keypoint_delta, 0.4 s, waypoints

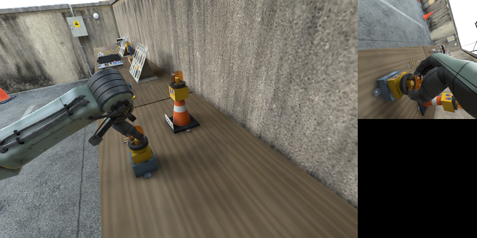R -184 343 468, 30 90 31, -74 1 67, 47, tips 20 21 149, 31 87 150, 8 87 150, -13 51 67. Base. Camera 503, -5 53 84, 100 9 0

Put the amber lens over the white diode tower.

R499507500490500509512500490t501517498i499492498m500492497r500499500 B500500500
